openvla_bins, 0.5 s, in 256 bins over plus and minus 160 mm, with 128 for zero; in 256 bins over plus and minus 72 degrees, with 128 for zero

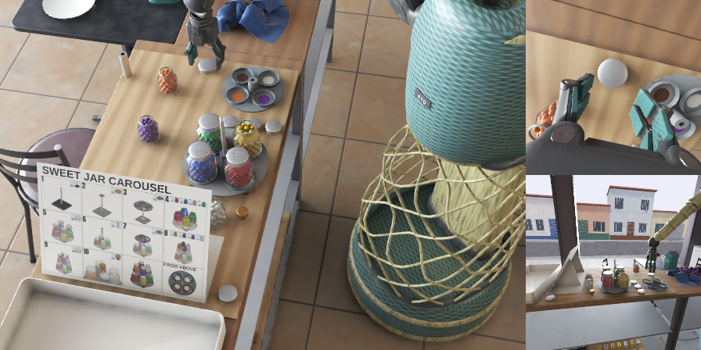R -168 -346 2153, 3 61 79, 96 20 -19, 72. Base. Camera 2388, -3 -60 -80

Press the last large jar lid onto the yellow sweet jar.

127 118 145 128 125 124 163 128 128 128
